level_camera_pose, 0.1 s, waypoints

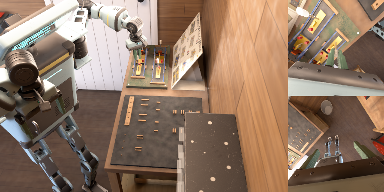R -321 633 544, 0 100 0, -61 0 -79, 110. L -83 985 1320, 0 100 0, -91 0 -41, 12. Base. Camera 1124, -3 70 71, 100 5 0
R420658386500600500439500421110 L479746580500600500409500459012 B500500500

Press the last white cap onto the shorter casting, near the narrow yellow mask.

R420659386500600500438500421110 L480745580500600500409500459000
